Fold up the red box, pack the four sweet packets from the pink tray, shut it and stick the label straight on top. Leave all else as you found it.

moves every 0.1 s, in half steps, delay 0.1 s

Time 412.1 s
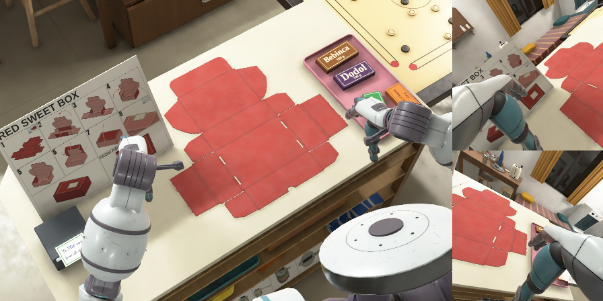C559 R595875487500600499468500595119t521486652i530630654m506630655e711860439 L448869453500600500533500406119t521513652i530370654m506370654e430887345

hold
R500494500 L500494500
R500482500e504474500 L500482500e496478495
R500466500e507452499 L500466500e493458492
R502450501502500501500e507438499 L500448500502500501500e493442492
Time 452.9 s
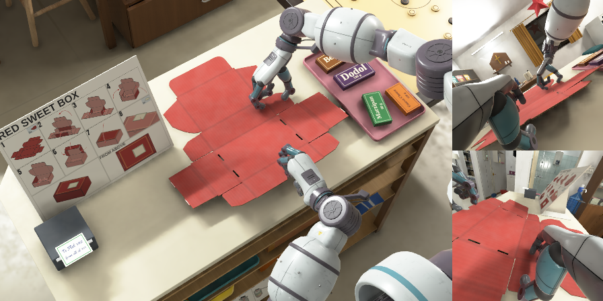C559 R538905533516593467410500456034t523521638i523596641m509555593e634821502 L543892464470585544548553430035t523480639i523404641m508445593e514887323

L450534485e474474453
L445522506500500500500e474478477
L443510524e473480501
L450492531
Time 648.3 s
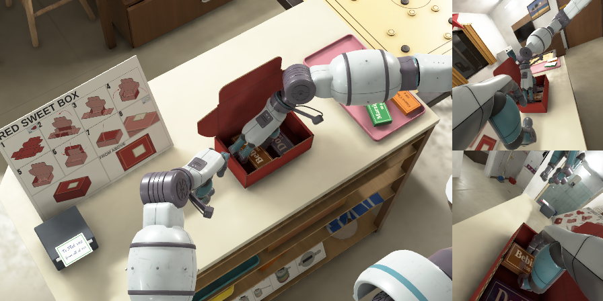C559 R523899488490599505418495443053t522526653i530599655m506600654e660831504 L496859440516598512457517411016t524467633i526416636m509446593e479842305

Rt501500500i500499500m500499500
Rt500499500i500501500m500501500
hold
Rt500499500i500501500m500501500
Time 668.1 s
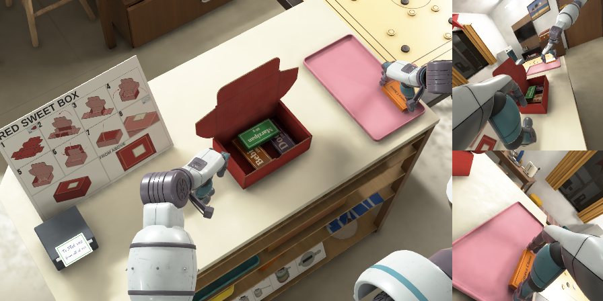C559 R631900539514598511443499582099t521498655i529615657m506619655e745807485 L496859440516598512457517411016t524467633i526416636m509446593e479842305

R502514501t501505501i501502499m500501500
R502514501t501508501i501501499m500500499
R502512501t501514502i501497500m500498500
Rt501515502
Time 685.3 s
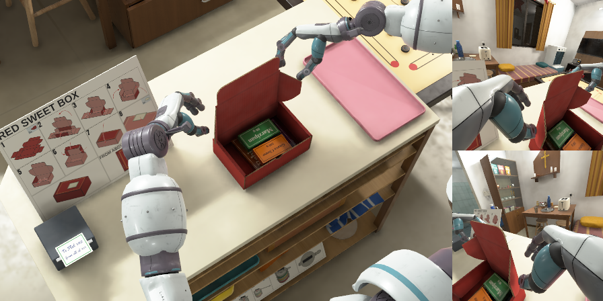C559 R547862531456575451422496563045t521525653i530591655m505591654e699800508 L487861489561575524533503406045t521474653i530409655m506409654e481851342

R485504465489526495500e488440506 L539506503493474493500
R482502466492526502500e491456503 L539502507498474492500
R477500470494524505500t501500500e492484502 L538502512504476491500t501500500
R469502474493524507500e494522501 L534502521507476490500
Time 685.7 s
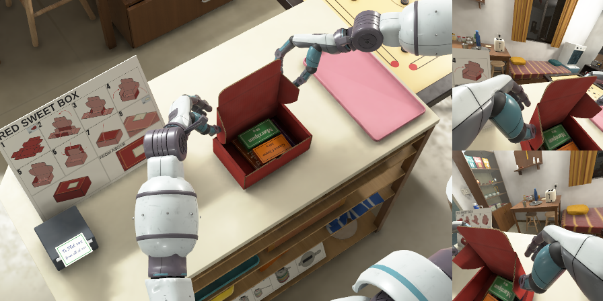C559 R544863525449573453435503576045t520525653i530591655m505591654e697792509 L494862490561573532549497413045t520475653i530409655m506409654e482853339

R465504481493522507500t502503500i500498500m500498500e493546500 L530502528506478492500t502498500i500502500m500502500
R469502488495516507500t502505500i500495500m500495500e493540500 L522502525505486493500t502495500i500505500m500505500
R478498492 L515500517t502500500
R489502495499504502500t501499500i500495500m500495500 L512502508501498498500i500505500m500505500
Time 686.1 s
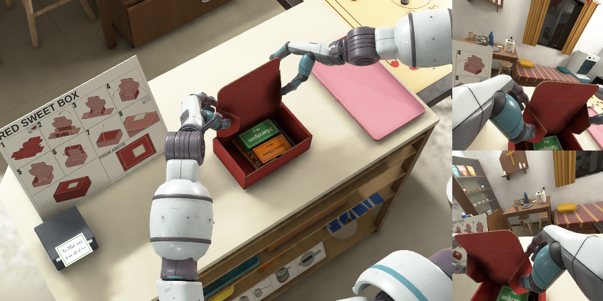C559 R537863522441568458445503583039t520528653i530587655m506587654e695798509 L499862495560568542559497420039t520472653i530413655m506412654e485858340

R493498495i500495500m500495500 L508498503500498500500i500505500m500505500
R496500495i500495500m500495500 L506500502i500505500
R495500494i500495500m500495500 L506500502i500505500m500505500
R495502494i500495500m500495500 L508500503i500505500m500505500
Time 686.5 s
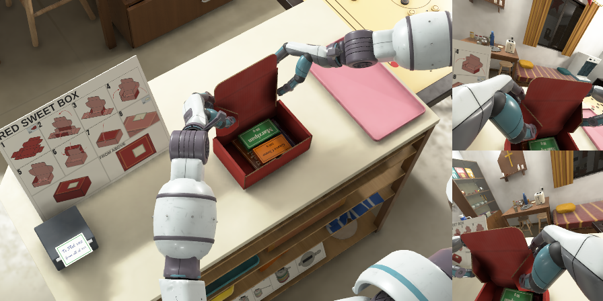C559 R536862520440568458445504584034t520527653i529581655m506581654e695799509 L500862495560568542560497420036t520474653i530419655m506418654e485858341

R495500494i500495500m500495500 L508500503i500505500m500505500
R496500495i500495500m500495500 Li500505500m500505500
R496498495i500495500m501500500 L506500502i500505500m500505500
R496498495t502503500i500499500m500499500 Li500501500m500505500
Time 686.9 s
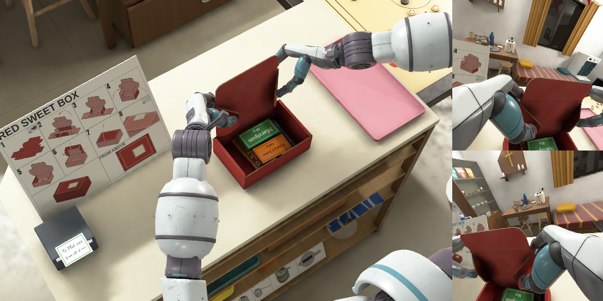C559 R535863520440568458446504584030t520526653i529576655m506576655e695800509 L501862496560568542560497420031t520475653i530424655m506424654e486859341

Rt503517497i500492497m500496498 L504500501t502491499i500504498m500501499
Rt504530493i500485494m500491497 Lt503477496i500512496m500504498
Rt504535489i500480491m501489495 L502500501t504466491i499519492m500509495
Rt502523492i500482492m501490495 Lt503470490i499519492m500509496
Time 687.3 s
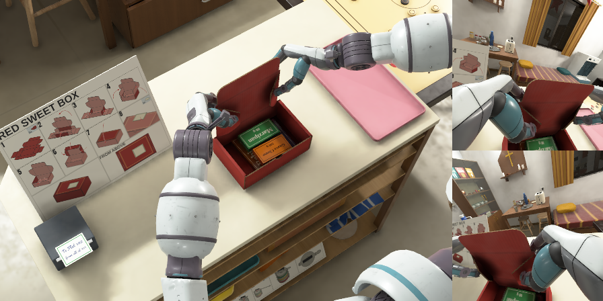C559 R535863519440568458446504584006t522543650i530568652m506571653e694800509 L502862496560568542560497420014t522463652i530431653m506428653e486859341

Rt501515495i499484494m500491497 Lt501482494i499517493m500508497
Rt501518494i499483493m500490497 Lt501483494i500518493m500508498
Ri499483493 Lt502481493i501519492
Rt501516495i499484494m501490496 Lt501483495i501517494m501508498
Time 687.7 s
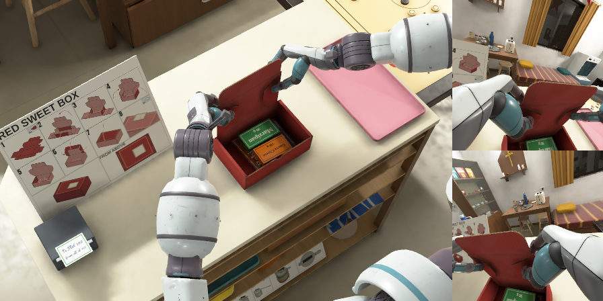C559 R535863519440568458446504584002t522545650i530566652m506568653e694800509 L502862496560568542560497420003t522457650i529435652m506433652e486859341

Rt500513496i499487495m501492497 Lt500486496i497513495m501506498
Rt500515495i500486495m501491497 Lt500482494i494514494m500507497
Rt501520493i500485493m500491496 Lt501482494i498513494m500506497
Rt501518494i500486494
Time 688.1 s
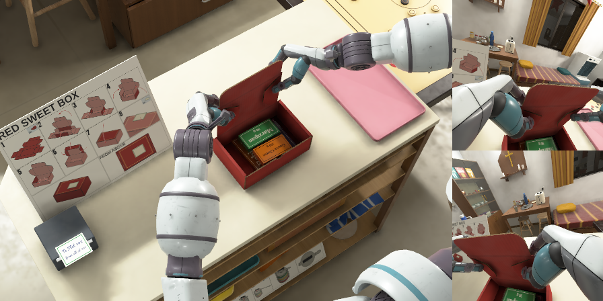C559 R535863519440568458446504584002t521543651i530564653m507566653e694800509 L502862496560568542560497420003t520458651i530437653m506434653e486859341

Rt500515495i500488495m500493496 Lt502484495i499512495
Rt501518494i500486494m501492496
Rt501522492i499484493m501491495 Lt502481495i498513495m501508497
R501498498t500515495i500489495m500493496 Li498515495
hold
Lt502479493i499516493m500509496
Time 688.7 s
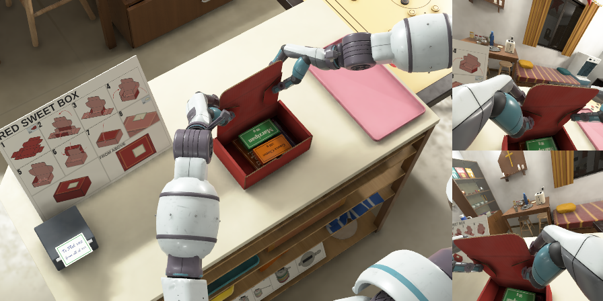C559 R535863519440568458446504584002t521543651i530564653m506566653e694800509 L502862496560568542560497420003t520459652i530437654m507435653e486859341

Lt503474491i499517492m500510496
Rt500517495i499488495m501491496 Lt503473490i499518491m500510495
R502498501t500508498i499494498m501496498 Lt501486496i499508496m500504497
Rt501500500i500501500m500501500 L501502498t501500500i501500500m500499500
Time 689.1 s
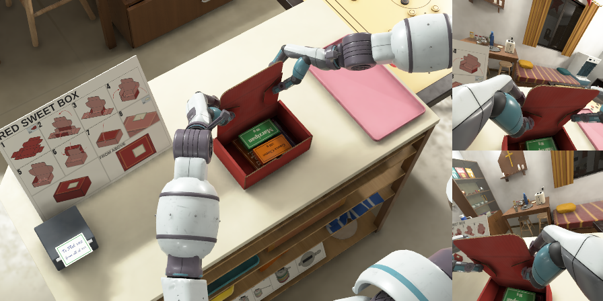C559 R535862519440568458446504584003t521542652i530564653m505566653e695800509 L502861496560568542560497420002t519460652i528438653m506436653e486859341

Rt500499500 Lt501501500i502499500
Lm501499500
Rt500500499i500501500m500501500 Lt500501500i500499500
Rt500500499i500502500m500502500 Lt500501500m500498500
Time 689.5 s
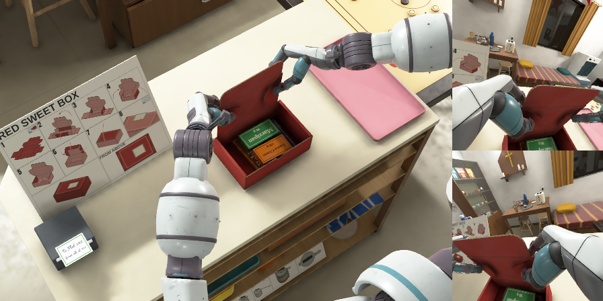C559 R535862519440568458446504584007t520539652i530566653m505568654e695800509 L502862496560568542560497420007t520462653i530435654m507434654e486859341

Rt501496500i500507500m500506500 Lt500505500i501494500m500494500
Rt501491501i500516500m500514500 Lt501508500i501483501m500488500
Rt502486502i500519501m500515501 Lt502512500i500480500m500485499
R500500500t502482501i500516501m500514501 Lt502514500i499478499m499485501
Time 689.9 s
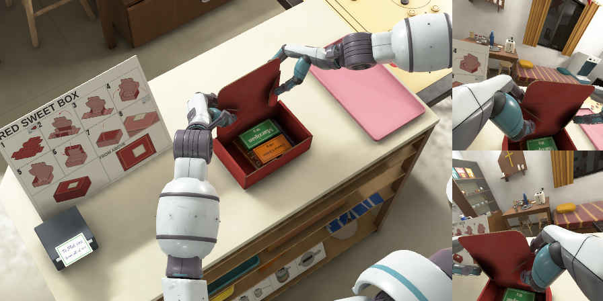C559 R535862519440568458446504584031t521530653i530581654m505581654e695800509 L502862496560568542560497420030t520471653i531420655m507422653e486859341

Rt501482500i500511501m500511501 Lt502516499i499487499m499487501
Rt501486499 Lt501514499i500494500m499491501
Lm500495500
Rm501501500
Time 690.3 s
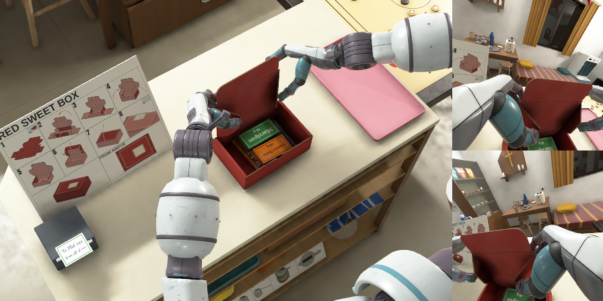C559 R535862519440568458446504584060t522512652i530592655m505592655e695800509 L502862496560568542560497420060t522488652i530407654m506408654e486859341

Rt500501500 Lt501500500
Rt500503501 Lt501498501
Rt500505501 Lt500496501
Rt500506501 Lt500495501
R500500500t500506501 Lt500495501
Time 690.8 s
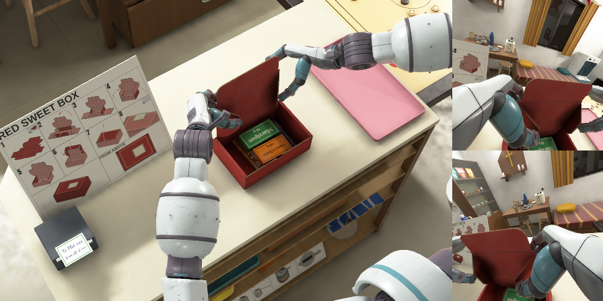C559 R535862519440568458446504584058t522514653i530592655m506592655e695800509 L502862496560568542560497420059t522487653i530408654m506408654e486859341

Rt500506500 Lt500495501
Rt499505500 Lt500496500
Lt499496500
Rt499503500
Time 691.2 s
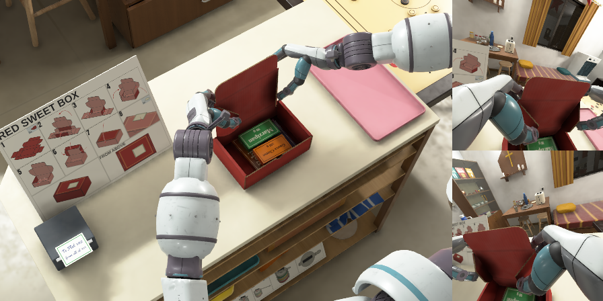C559 R535862519440568458446504584052t522519653i530592655m506592655e695800509 L502862496560568542560497420054t522482653i530408654m506408654e486859341

hold
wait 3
R503500499 L499500497
R506500499t501500500 L499500494
R506500499t501500499 L499500494
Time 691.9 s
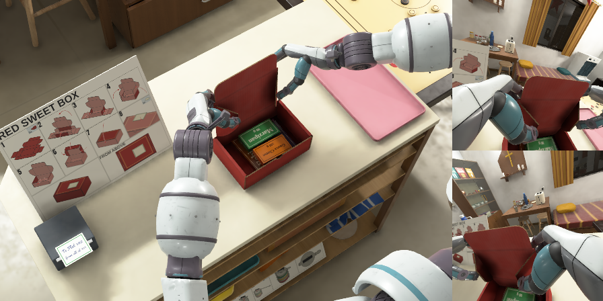C559 R536862519440568458446504584050t521521653i530592655m506592655e695800509 L502862495560568542560497420052t521480653i530408654m506408654e486859341

R507500500 L499500494
R509500501t500499500 L497500493t500500499
R512498504t500499500 L492498490
R515496506 L489496488
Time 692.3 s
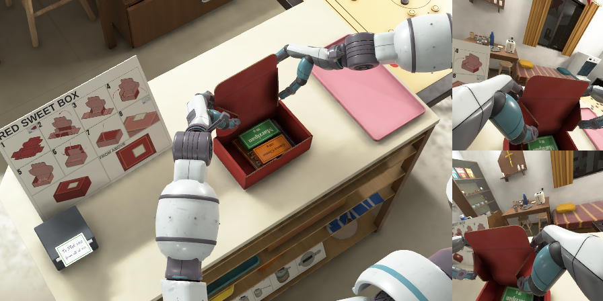C559 R537862519440568458446504584051t521520653i530592655m506592655e697800509 L502862494560568542560497420052t521480653i530408654m506408654e485858339

R518494510 L487496486t500501500
R518494510 L487496486
R527490517 L480492484
R540486527e531470494 L467486477
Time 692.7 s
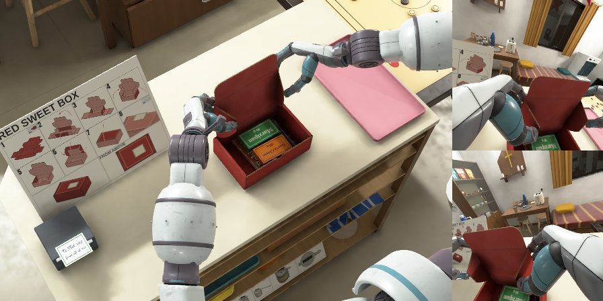C559 R541861521440568458446503584052t521520653i530592655m506592655e701798508 L499861491560568542560497420053t521481653i530408654m506408654e484857336

R542486534504496498500 L460476473501500503500
R536492532506490495500t500501501 L461462476500500507500t500499500
R525508524510480492500t500502501 L475440487497502515500
R514524519515474489500t500503500 L492418504495502525500t500498500
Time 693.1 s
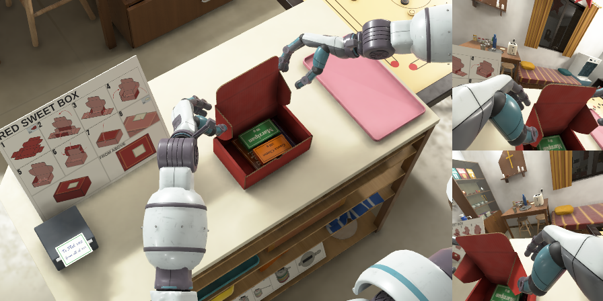C559 R549859527443570458442502582051t521520653i530592655m506592655e704791507 L491855486557570542560499420053t521481653i530408654m506408654e481852333

R505534513517470485500t500503500 L510406517495502533500t500497500e471446546
R503536509517468485500 L520402524492502536500t500499500i500499500
R503534509517468485500 L531412529492500536500t500497500i500503500m500504500
R503536507519468486500e472522505 L549432538491500535500t500495500i500504500
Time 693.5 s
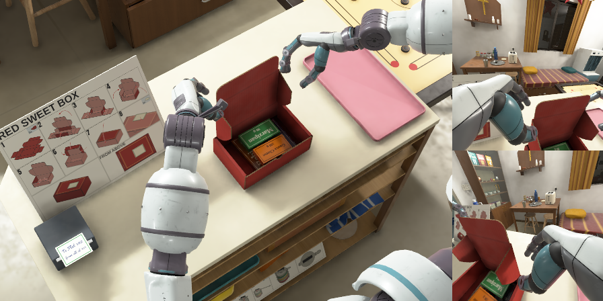C559 R551866529459580456426500568048t521523653i530592655m506592655e700793508 L493837490541583538558509419051t521479653i530407654m506408654e476841344

R498536503519468486500t500497500i500504500m500504500e467518506 L566456548488498531500
R493542500521468488500t500493500i500507500m500507500e461514507 L580472557487498530500t500496500
R481548492523470487500t500491500i500509500m500508500 L588486563486496527500t500499500m500501500
R473554483525472488500 L589488564486496527500t501492499i500505499m500503499
